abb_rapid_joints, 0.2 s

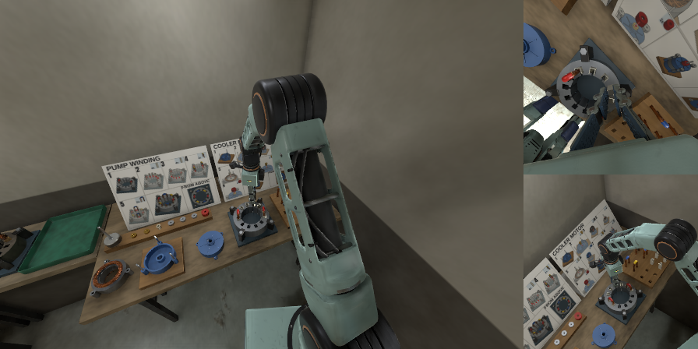R joints -19 38 -4 98 4 46 -67, 521 145 85, -2 0 -100, 98 -18 -2, 13. Torso joints 424. Base. Camera 4 131 695, 74 -4 -67, -5 -100 0
MoveAbsJ [-19.3,37.8,-4.2,97.7,4.3,45.7,-66.9], vmax, fine, tool0;
g_MoveTo 13.4;
Set_torso [424.0];
Set_base [0.0,0.0,0.0];

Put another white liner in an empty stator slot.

MoveAbsJ [-19.2,38.3,-4.2,97.8,4.3,45.0,-66.9], vmax, fine, tool0;
g_MoveTo 6.6;
Set_base [-0.1,-0.1,0.0];
